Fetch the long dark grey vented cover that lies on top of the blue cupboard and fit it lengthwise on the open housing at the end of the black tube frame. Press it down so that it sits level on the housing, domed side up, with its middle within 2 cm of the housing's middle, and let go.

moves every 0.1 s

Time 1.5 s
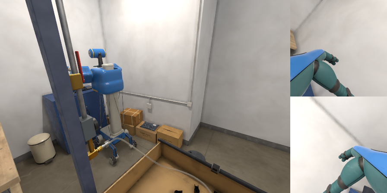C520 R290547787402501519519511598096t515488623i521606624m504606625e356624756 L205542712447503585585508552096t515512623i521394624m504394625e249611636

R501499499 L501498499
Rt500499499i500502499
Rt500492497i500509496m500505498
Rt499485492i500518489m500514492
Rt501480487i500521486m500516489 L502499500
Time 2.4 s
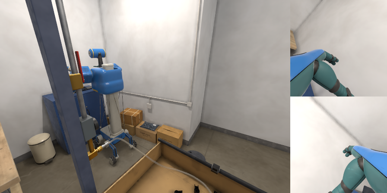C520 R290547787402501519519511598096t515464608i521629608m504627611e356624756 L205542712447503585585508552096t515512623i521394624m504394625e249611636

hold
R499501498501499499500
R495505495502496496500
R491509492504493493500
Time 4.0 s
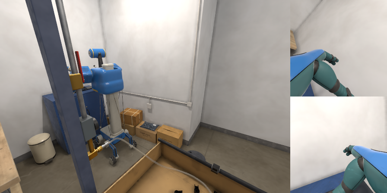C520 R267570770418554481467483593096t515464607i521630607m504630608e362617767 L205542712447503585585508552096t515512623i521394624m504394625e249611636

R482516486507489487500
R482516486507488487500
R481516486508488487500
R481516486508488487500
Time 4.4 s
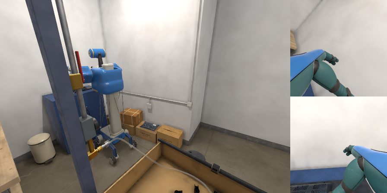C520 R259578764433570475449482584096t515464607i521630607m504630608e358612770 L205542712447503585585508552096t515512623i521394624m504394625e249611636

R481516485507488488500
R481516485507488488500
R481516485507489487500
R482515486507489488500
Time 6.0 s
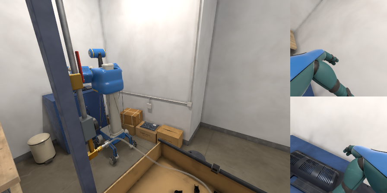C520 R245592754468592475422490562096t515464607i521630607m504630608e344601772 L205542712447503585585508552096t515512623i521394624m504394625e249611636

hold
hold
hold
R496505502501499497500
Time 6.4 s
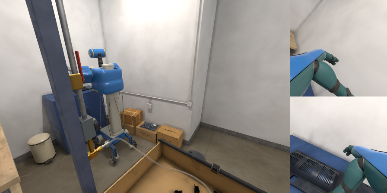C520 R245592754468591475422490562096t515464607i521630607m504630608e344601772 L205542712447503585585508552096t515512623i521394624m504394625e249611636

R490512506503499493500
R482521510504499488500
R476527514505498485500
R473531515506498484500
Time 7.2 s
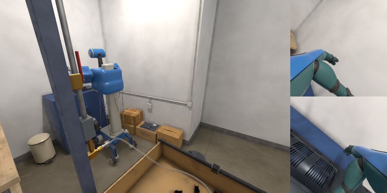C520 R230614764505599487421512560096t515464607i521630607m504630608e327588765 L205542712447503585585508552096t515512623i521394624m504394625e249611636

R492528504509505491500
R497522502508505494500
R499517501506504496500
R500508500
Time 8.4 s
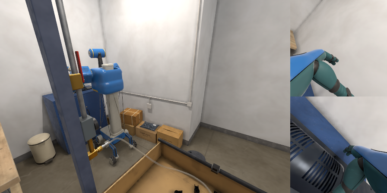C520 R227632766516599498427513567096t515464607i521630607m504630608e322588758 L205542712447503585585508552096t515512623i521394624m504394625e249611636

R503514501
R502510501
R502507500
R502503500
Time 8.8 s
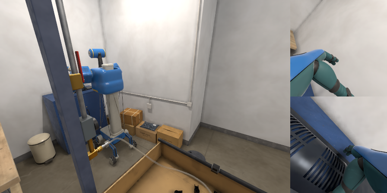C520 R228636767516599498427513567096t515464607i521630607m504630608e322590758 L205542712447503585585508552096t515512623i521394624m504394625e249611636

hold
hold
Rt500504504i500495505m500495505
Rt500505505
Ri500494505
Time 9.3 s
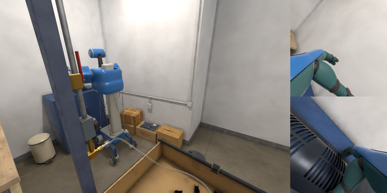C520 R228636767516599498427513567096t515468610i521626611m504626612e322590758 L205542712447503585585508552096t515512623i521394624m504394625e249611636

Rt500503503i500493505m500495504
Rt500503502i500493505m500495504
Rt500503502i500494504m500495504
Rt500503502i500494504m500495504
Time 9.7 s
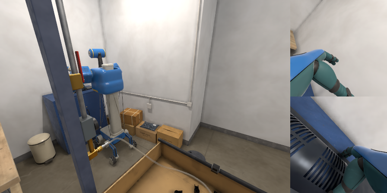C520 R228636767516599498427513567096t515471613i521618617m504620617e322590758 L205542712447503585585508552096t515512623i521394624m504394625e249611636

Rt500503502i500495504m500495504
Rt500503501i500495503m500495503
Rt500503502i500499500m500494503
Rt500503502i500501499m500494503
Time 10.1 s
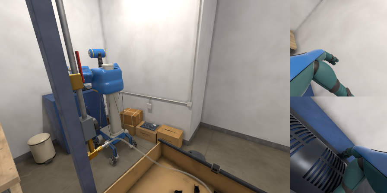C520 R228636767516599498427513567096t515475615i521615619m504616620e322590758 L205542712447503585585508552096t515512623i521394624m504394625e249611636

Rt500500501i500499501m500499500
Rt500508503i500492503m500496500
Rt500517506i500484505m500492501
Rt501526508i499481506m500488502
hold
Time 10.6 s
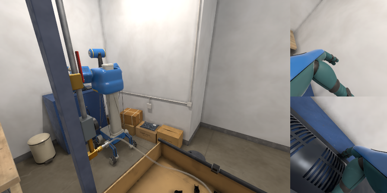C520 R228636767516599498427513567096t515477617i521613620m504615620e322590758 L205542712447503585585508552096t515512623i521394624m504394625e249611636

R501500500t501526507i499481506m500488503
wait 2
R501498500
R501496500
R501493500
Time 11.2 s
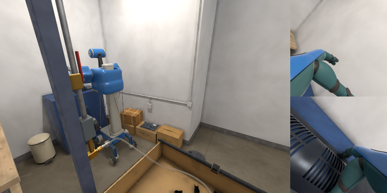C520 R228636766516599498427513567096t516477617i521613620m504615621e322590758 L205542712447503585585508552096t515512623i521394624m504394625e249611636

R502488500t499525507m500487503
R502481500
R503476500
R507472501500502500500
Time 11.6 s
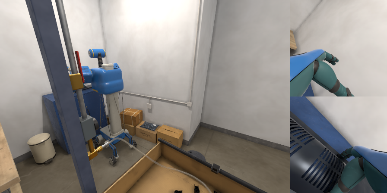C520 R228630766516599498427513567096t516477617i521612620m504614621e322588759 L205542712447503585585508552096t515512623i521394624m504394625e249611636

R513470503499504500500 L502498500
R526473507499508501500
R539478511499512501500
R549482514500515500500
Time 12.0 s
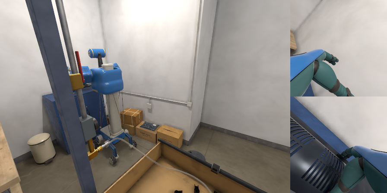C520 R237620769514599496434512574096t515477617i521612621m504614621e328589765 L205542712447503585585508552096t515512623i521394624m504394625e249611636

R553483514500516500500
R555484514499517500500
R554485514499517500500e529509519
R554484515499518500500e531499524
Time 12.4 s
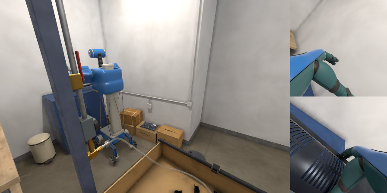C520 R258614774512599493453512587096t515477617i521612621m504614621e340594773 L205542712447503585585508552096t515512623i521394624m504394625e249611636

R553484514499517500500e536477535
R554484515499517500500t499525507m501488502e541458541
R554484515499517499500e542452537
R555484514499517499500e544455530
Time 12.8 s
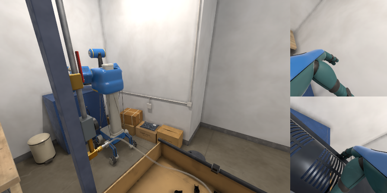C520 R279609780509599491475511596096t515477617i521612621m504613621e357581788 L205542712447503585585508552096t515512623i521394624m504394625e249611636

R554484513499517500500e542459522
R554483514499518500500e544464517
R553483514499517500500e545467512
R553484514499517500500e546461508
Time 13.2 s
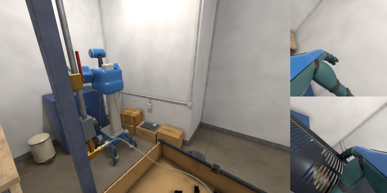C520 R300603785506599489498512599096t515477617i521611621m504613621e375567795 L205542712447503585585508552096t515512623i521394624m504394625e249611636

R554484514499517500500e549455503
R554483514499517500500e551455498
R553483513499517501500e552455492
R553484513499517501500e551457486
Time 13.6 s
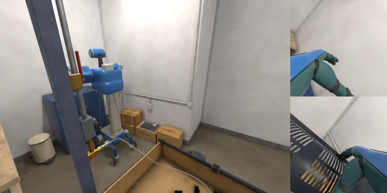C520 R321598790502599487521512597096t515477617i521611621m504613621e396549794 L205542712447503585585508552096t515512623i521394624m504394625e249611636

R553483513499517501500e550466482
R553483513499517501500
R551484512499517500500
R546486511500515500500t500524506
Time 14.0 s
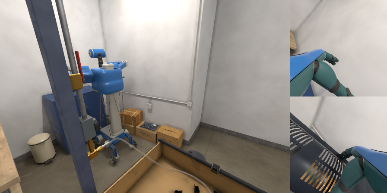C520 R343592796497599486543513589096t515477617i521611621m504613621e416538785 L205542712447503585585508552096t515512623i521394624m504394625e249611636

R538488508500512500500
R529490506500509500500
R520492504500506500500
R510494501500503500500
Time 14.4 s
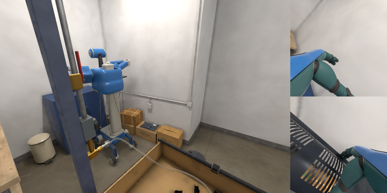C520 R355589799495599487555514583096t515477617i521612621m504614621e427533778 L205542712447503585585508552096t515512623i521394624m504394625e249611636

hold
R500497499
R500498499
hold
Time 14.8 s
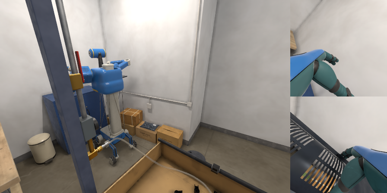C520 R356588799495599487556513582096t515477617i521612621m504614621e427533777 L205542712447503585585508552096t515512623i521394624m504394625e249611636

B500501502
B499502508
Rt498522506m501487503 B498504517
B497507526
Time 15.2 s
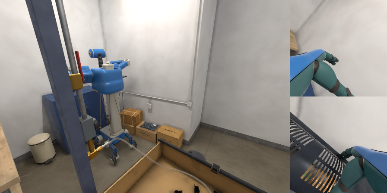C520 R352589798495599487553514583096t515477617i521612621m504614621e424533778 L204542708445503584583508555096t515512623i521394624m504394625e249611632

B496510535
B494512544
B493514551
B492515558
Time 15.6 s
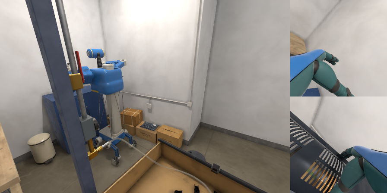C520 R333588790497599486542514590096t515477617i521612621m504614621e406533779 L197542681435503576576508565096t515512623i521394624m504394625e252611612

B492516564
B491518568
B490519572
B490520577
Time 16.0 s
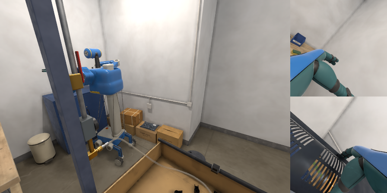C520 R304589772500599486523514596096t515477617i521612621m504614621e379533777 L195542637421503561561508579096t515512623i521394624m504394625e263611581

B490521579
B489521580
B489521581
B489521580
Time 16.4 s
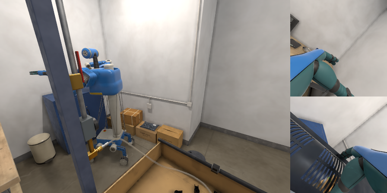C520 R276588743504599487498513599096t515477617i521612621m504614621e348533767 L203542586408503539539508592096t515512623i521394624m504394625e283611549

B489521577
B490520574
B491518570
Rt500521506i499483505m500486503 B491517566
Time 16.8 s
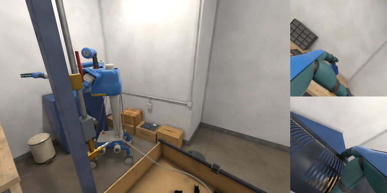C520 R258588712507599488476513596096t515477617i521612621m504614621e322533751 L222542541402503517518508598096t515512623i521394624m504394625e308611524

B492516560
B493514553
B494512545
B495510538
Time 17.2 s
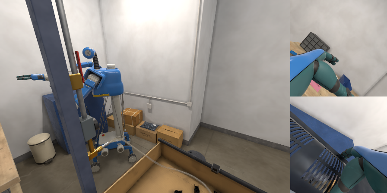C520 R249588686509599489460513591096t516477617i521612621m504613622e305533736 L242542513400503501501508600096t515512623i521394624m504394625e330611510

B497508529
B498505520
B498503511
B499501505
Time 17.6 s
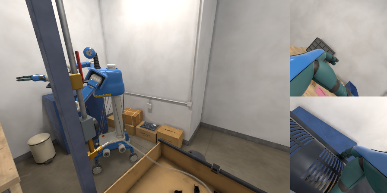C520 R247588676509599490454513588096t516477617i521612621m504613622e300533729 L252542502400503494494508600096t515512623i521394624m504394625e339611505

B500500505
R501498502499500500500 B500500510
R501498500t498521506 B500501517
B500501524
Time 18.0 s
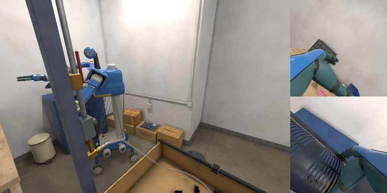C520 R245588673510599489451514586096t516477617i521612621m504613622e296533727 L255542499400503491491508599096t515512623i521394624m504394625e343611504

B500501529
B500501536
B500502541
B499502546
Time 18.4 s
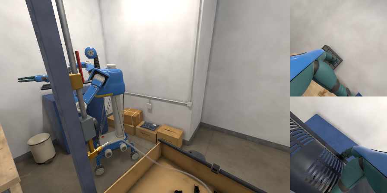C520 R240588658511599491442514581096t516477617i521612621m504613622e285533717 L269542486402503480481508598096t515512623i521394624m504394625e355611501

B499502552
B499502558
B500503562
B499503566
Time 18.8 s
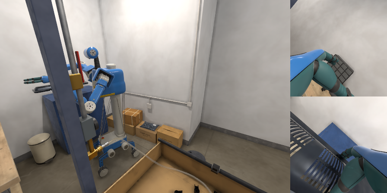C520 R236588633512599493429514569096t516477617i521612621m504613622e270533700 L294542470407503464464508593096t515512623i521394624m504394625e376611498

Rt497521506i500483504 B499503570
B499503573
B499503576
B499503578
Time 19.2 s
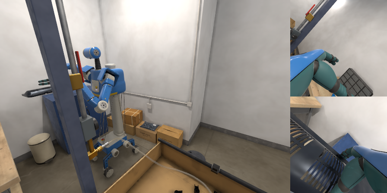C520 R236588601514599496416514552096t515477617i522611621m504613622e255533673 L329542454417503444444508583096t515512623i521394624m504394625e404611501

B499503580
B499503582
B499503582
B499503584
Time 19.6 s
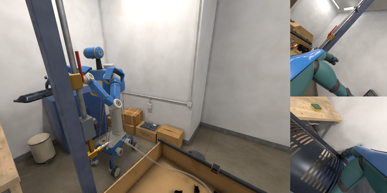C520 R245588566514599499405514530096t514477617i522611621m504613622e246533641 L372542447434503425426508566096t515512623i521394624m504394625e432611511

B499504585
B499504583
B499503582
B499503581
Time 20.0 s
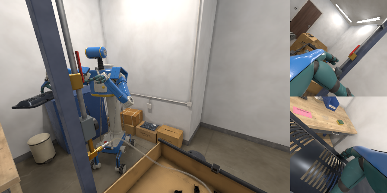C520 R264588534514599503401514504096t514477617i522611621m504613622e245533607 L417542451455503411411508545096t515512623i521394624m504394625e458611528

Rt500521506 B499503580
B499503578
B499503575
B499503572
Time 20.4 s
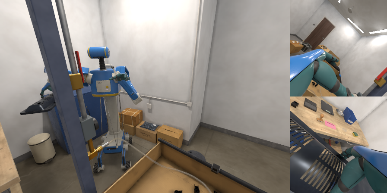C520 R288588509513599506403514481096t515477617i522611621m504613622e252533575 L456542465478503403403508522096t515512623i521394624m504394625e478611550

B500503568
B500503563
B499502558
B499502555
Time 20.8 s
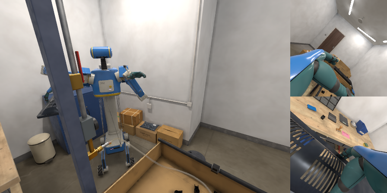C520 R312588493511599509409514462096t515477617i522611621m504613622e263533551 L485542483498503400400508503096t515512623i521394624m504394625e490611571

B499502550
B499502544
B500501539
B500501534
